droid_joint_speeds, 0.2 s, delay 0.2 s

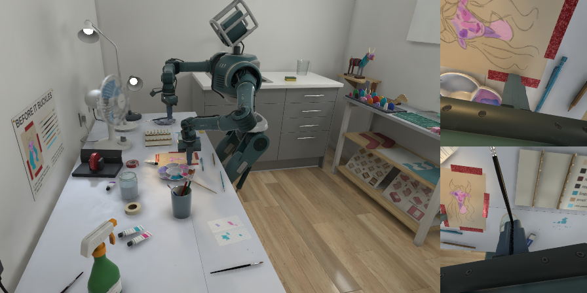R joints 88 8 -92 92 -91 88 -113, 408 46 177, 0 0 -100, 31 -95 0, 3. L joints 39 69 -68 118 65 -72 -44, 334 292 14, -1 -7 -100, -100 4 1, 0. Torso joints 369. Base. Camera 499 1554 685, -22 -88 -42, -97 23 3

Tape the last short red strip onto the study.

[0.00, -0.01, 0.00, -0.01, 0.00, 0.00, 0.00, 1.00, -0.07, -0.09, -0.08, -0.01, -0.24, -0.06, 0.13, 1.00, 0.001, 0.000, 0.000, 0.00]
